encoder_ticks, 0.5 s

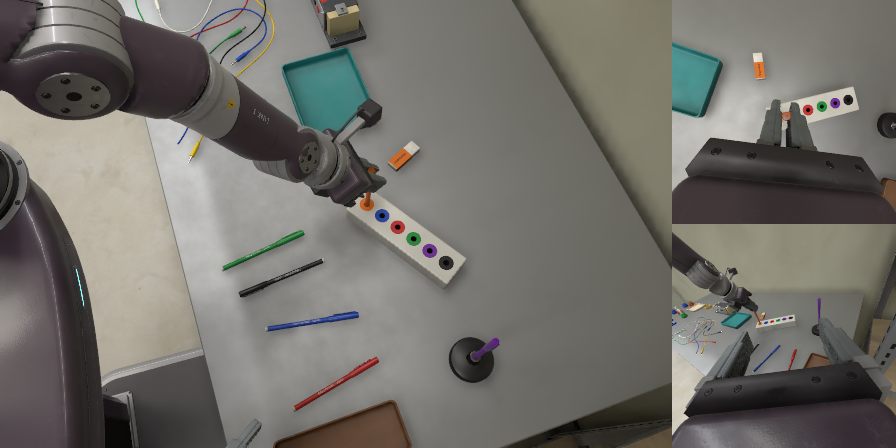R joints 50 60 38 128 -81 -84 137, 313 -148 1065, 78 60 -18, 60 -80 -5, 94. L joints -1 16 96 40 -130 10 -38, 517 208 947, 55 12 -83, 21 -98 0, 13. Torso joints 873. Camera 364 -160 1721, 10 37 -92, 96 -26 0
2617,2729,2480,3500,1127,1087,3605,94,2034,2232,3142,2508,565,2159,1615,13,873

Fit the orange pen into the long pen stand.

2618,2729,2480,3500,1126,1087,3605,94,2034,2233,3138,2511,567,2160,1613,28,873
